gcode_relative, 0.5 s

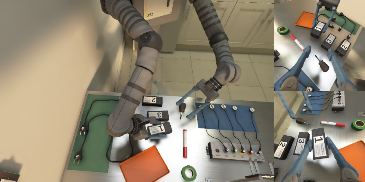R 647 -260 59, 13 70 -70, 98 -19 -1, 49. L 616 -105 88, 8 -76 -65, -99 -11 1, 64. Camera 854 -462 814, -50 22 -84, 41 91 0

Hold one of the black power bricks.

T1 G91 G1 X18.7 Y24.7 Z-20.9 A0.0 B0.1 C13.4 S39.0
